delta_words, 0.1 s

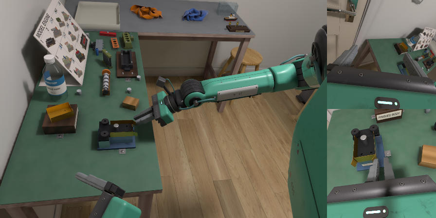R -27 603 571, -82 57 -10, -14 -1 99, 12. L -119 395 159, -77 40 50, 38 -35 86, 110. Base. Camera 1379, 7 69 72, 99 -10 0

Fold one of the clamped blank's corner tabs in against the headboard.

R left 4 near 6 tipaway 0 open 1 L right 0 tipaway 0 B500500500
